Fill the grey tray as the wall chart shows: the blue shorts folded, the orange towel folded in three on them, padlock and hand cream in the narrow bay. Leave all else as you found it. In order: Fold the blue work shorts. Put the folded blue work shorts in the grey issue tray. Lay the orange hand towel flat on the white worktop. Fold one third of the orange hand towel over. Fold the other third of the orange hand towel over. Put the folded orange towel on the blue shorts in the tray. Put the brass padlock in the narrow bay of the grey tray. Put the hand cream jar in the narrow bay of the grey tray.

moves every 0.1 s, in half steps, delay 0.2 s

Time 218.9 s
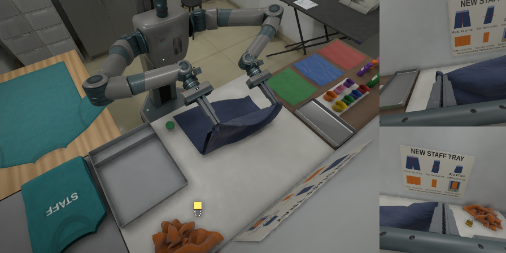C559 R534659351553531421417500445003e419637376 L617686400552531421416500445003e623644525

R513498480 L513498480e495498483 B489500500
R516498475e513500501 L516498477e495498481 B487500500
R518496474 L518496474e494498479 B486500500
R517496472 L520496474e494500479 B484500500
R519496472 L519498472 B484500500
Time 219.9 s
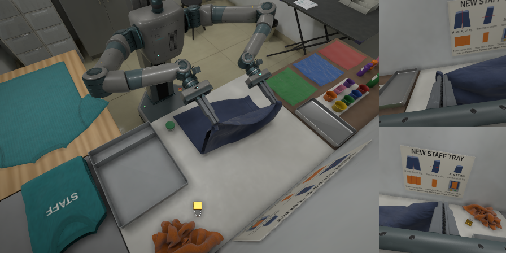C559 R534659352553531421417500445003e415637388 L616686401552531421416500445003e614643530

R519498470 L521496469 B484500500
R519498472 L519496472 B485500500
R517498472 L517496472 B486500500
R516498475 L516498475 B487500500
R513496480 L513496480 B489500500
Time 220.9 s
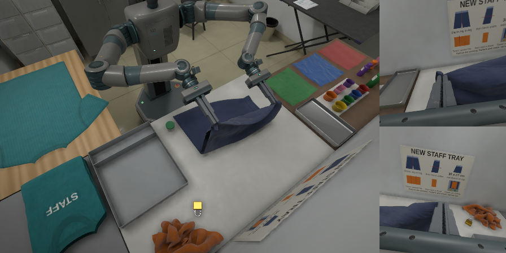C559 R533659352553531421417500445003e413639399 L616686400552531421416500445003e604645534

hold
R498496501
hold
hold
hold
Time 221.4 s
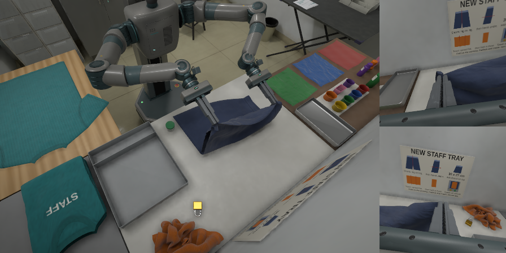C559 R534659352553531421417500445003e413639400 L616686400552531421416500445003e603645534

R499498502
hold
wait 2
R494504508 L497498503502500501500
R492514515502500501500 L497500505505500503500
R485526523505500503500 L496504509507500504500
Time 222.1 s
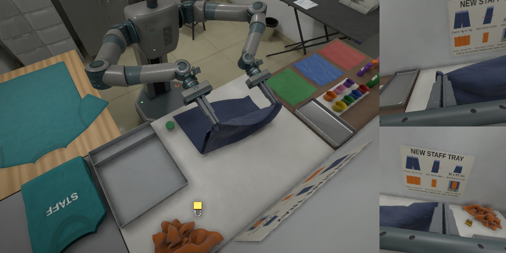C559 R534659351553531421417500445003e413639400 L616686400552531421416500445003e603645534

R481536530505500505500 L495508512510498506500
R477546535505500505500 L492512517510498506500
R472550541505500505500 L489516520507498504500
R470554543505500503500 L485520523505500505500
R469554546505500503500 L484524525505500503500
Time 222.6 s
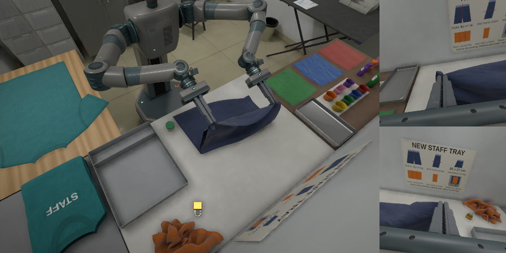C559 R531666357552534422417500444003e411641399 L615688402551538423417500445003e603642534

R469552548505500503500 L482526526505500503500
R468550548505500505500 L479528529505500503500
R468552548505500505500 L479530529505500503500
R468552548505500505500 L477532531505500505500
R467552546505502503500 L479534531
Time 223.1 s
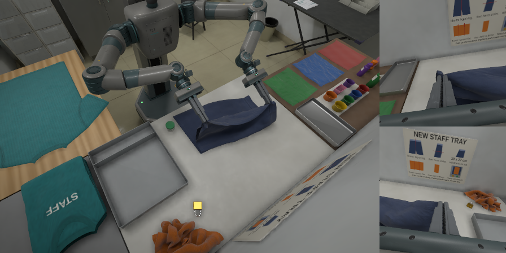C559 R525677366551538423417500444003e408645398 L612693407550542424417500445003e604643536

R467550546505502503500 L478536533505500505500
R467550546505500503500 L477534531505500503500
R468550548505500503500 L477532531505500503500
R468550548505500503500 L479530529
R467552546505500503500 L481530528502498501500
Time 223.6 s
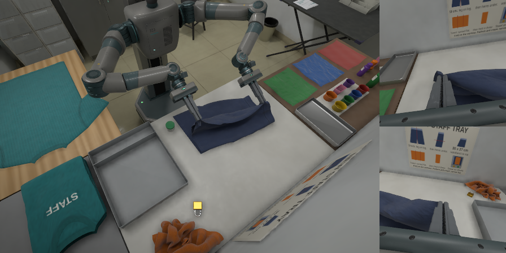C559 R518688375550542425417500445003e405650398 L608701413549546426417500445003e605646539

R469552546503500503500 L481530528502500501500e504512505
R469552546503500503500 L481528528502500501500e504510505
R469552546503500503500 L481528528502500501500e504510507
R469550546503500503500 L481528528e503514503
R467552546503502503500 L481530528502500501500
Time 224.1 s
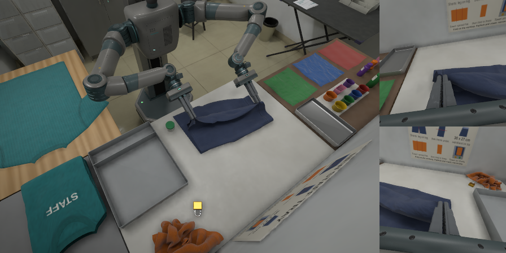C559 R512699385550545426417500444003e404655397 L604707418549547427417500445003e606648541

R467552546505502503500 L480528526
R469552546e503528497 L480528526502500501500
R469552546505500503500 L481528528
R471548545 L482526526
R472544541 L484524523
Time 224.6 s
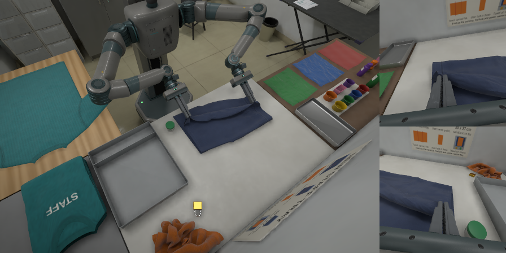C559 R506710394548548427417500445003e404661397 L600714424548549427417500445003e607651542

R478536533502500501500 L486520518501500502500
R482528526 L490514515
L492508510
R494506508
hold
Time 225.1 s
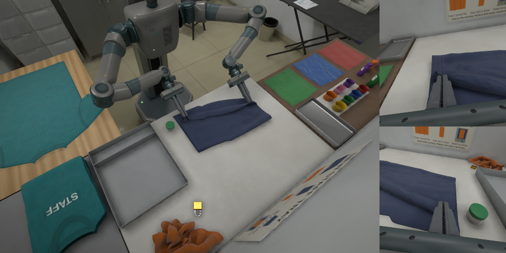C559 R501718401548550428417500445003e405667397 L597718428548550428417500445003e608654544

hold
hold
R495498505 L494498510
R493498506 L489498520499500498500
R490498509 L483500528498500499500
R490498509 L483500528
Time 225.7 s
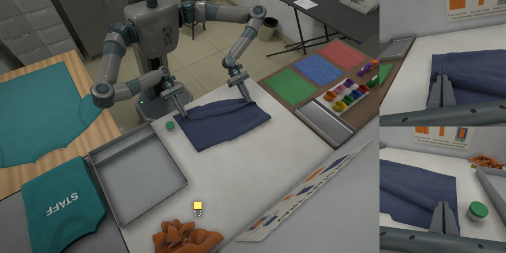C559 R501719402548550428417500445003e405668397 L597719429548550428417500445003e608655544

L487500520498498499500
hold
hold
L499498502
hold
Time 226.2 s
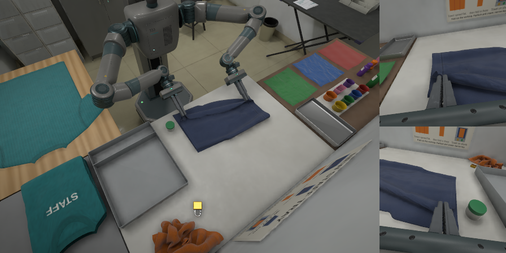C559 R500719403548550428417500445003e405668397 L594719433548549427417500444003e608656546

hold
R499498502500500500540 L499498502500500500540
R499498502500500500540 L498498501500500500540
R499498502500500500540 L498498501500500500540
L498498501500500500514
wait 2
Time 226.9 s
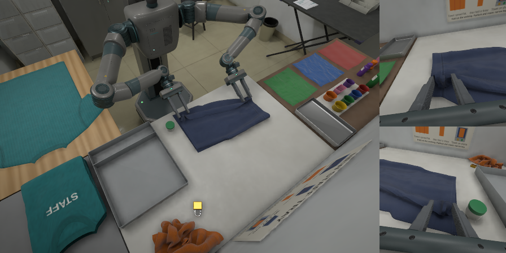C559 R500719403548550428417500445050e405668397 L594719433549549427417500444046e608656546

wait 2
L497496503
R497496503 L494494508
R495492505 L488490518
R492480510 L482484526
R491468513 L478474533e502484514
R491454513 L477460535e500474515
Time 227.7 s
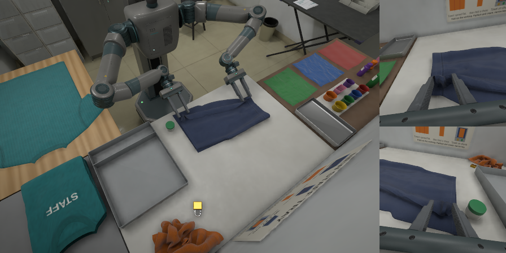C559 R499718403548550428417500445050e405668397 L593719434548549427417500444050e608656547

R492450510 L478456533
R494464508 L485466523
R495480505
hold
hold
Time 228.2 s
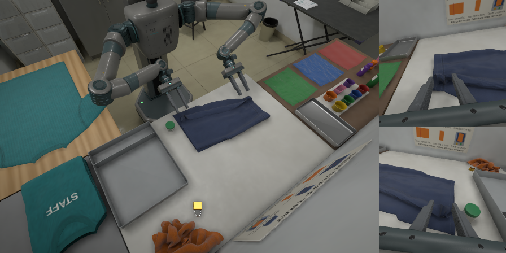C559 R498711406548550428417500445050e405663397 L590712440549548427417500444050e609652551

hold
R504498499503502503540 L499496496504502501540
R511496495510502506540 L500494492510502506540
R521492492517504510540 L504490484517504510539
R524492489525506514524 L505488480525504514500
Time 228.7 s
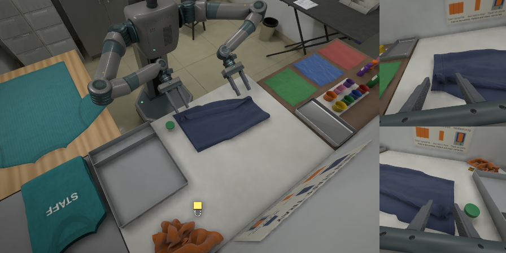C559 R498710405547551428416500445071e405663397 L590712440548550428417500445086e609651551

R530490488529508517500 L506490478530504519500
R532492487534510518500 L506490476534504520500
R534494487536510519500 L505492474537506521500
R532496487538510519500 L503494472537506523500
R531498485536508519500 L503496472537506523500
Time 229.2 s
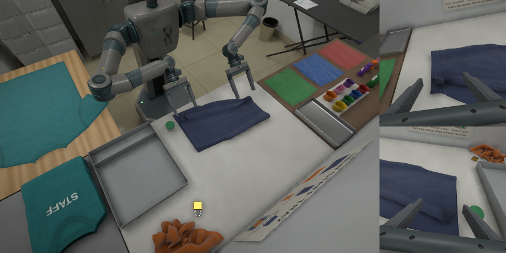C559 R504709403537568437414501450110e409656397 L591710436540567438415501447110e607642548

R530498488536508519500 L503498474537506523500e473460445
R528500488536508519500 L502498477537506523500
R528502488538510519500 L502500477537506523500
R525502487538510519500 L502500477537506521500
R525502487538510519500 L502504477537506521500
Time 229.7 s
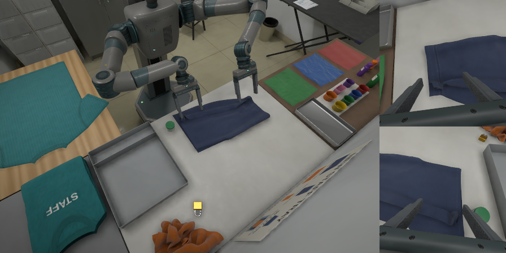C559 R510709400522587456410501456110e416651398 L592710430525587457413501451110e602633539

R525508487538508519500 L501508475537506521500
R527516486538508517500 L501514475537506521500
R525528487537508515500 L501524475536506519500
R522538488537510515500 L502534479536506517500
R514548492530508512500 L501544487531506514500
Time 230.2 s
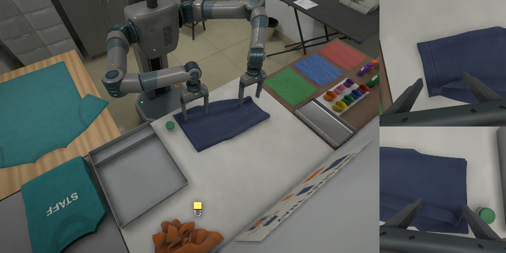C559 R516711396508598481408500462110e426651400 L593712424509598482411500455110e595634523

R508556498523506508500 L496552495524504510500
R501556502512504505500 L498554501
R499548504 L497548503
R497530503 L499530504
R499514502500500500500 L499514502500500500500
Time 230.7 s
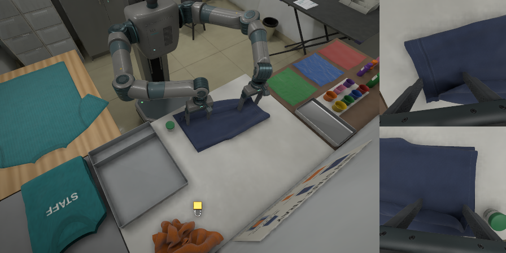C559 R519722395500600500406500466110e434658401 L593722422500600500409500458110e588643507

R498504501
hold
hold
L499498502
R494498508 L494498508
R486498518 L487498520e506494509
